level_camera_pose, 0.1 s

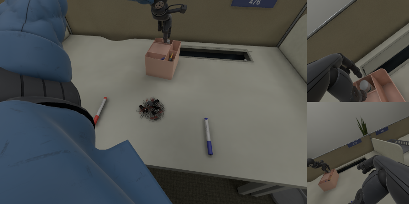R 284 136 82, -64 53 56, 65 -1 76, 96, tips 17 -13 122, 29 106 123, 6 107 125, -18 107 121. L 60 330 677, 6 100 2, -17 3 -98, 17, tips 17 -23 124, 26 -69 125, 6 -44 71, -13 -40 64. Camera 451, 0 77 64, 100 0 0
R571534271436553556565499576096t500500500i500500500m500500500r500500500 L515583419506600502483503402017t500500500i500500500m500500500r500500500

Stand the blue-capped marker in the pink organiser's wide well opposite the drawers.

R571534270436553556565499576096 L511576418506600502483503402021t500503500i500497500m500500503r500500502
